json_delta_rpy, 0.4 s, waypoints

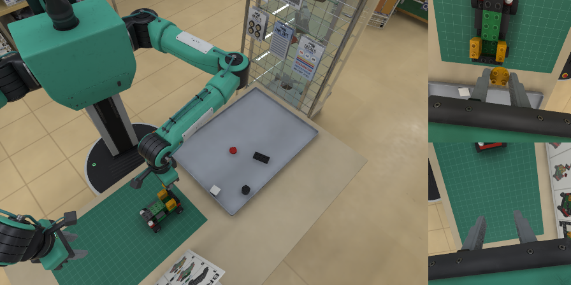R 643 -263 213, -3 26 -97, 99 14 1, 46. L 575 29 134, -1 0 -100, -99 -11 1, 31. Base. Camera 977 -63 963, -45 32 -84, 56 83 1

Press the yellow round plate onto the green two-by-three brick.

{"right": {"position": {"x": 0.0, "y": -0.1, "z": 0.5}}, "left": {"position": {"x": 30.5, "y": -53.2, "z": -13.4}, "rotation": {"roll": -0.1, "pitch": -0.4, "yaw": 1.6}, "grip": 0.19}}
